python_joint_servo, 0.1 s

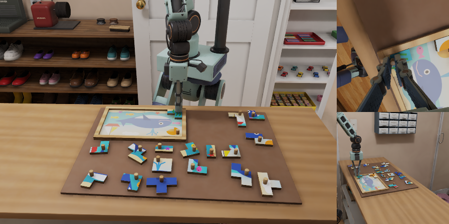R joints 17 19 42 132 -22 35 -68, 354 125 48, 0 1 -100, 94 34 0, 10. Torso joints 308. Base. Camera 1217 507 618, -76 -37 -54, -44 90 0
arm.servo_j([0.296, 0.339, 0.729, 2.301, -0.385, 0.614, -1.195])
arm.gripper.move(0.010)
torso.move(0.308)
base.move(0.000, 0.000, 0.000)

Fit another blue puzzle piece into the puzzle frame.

arm.gripper.move(0.024)
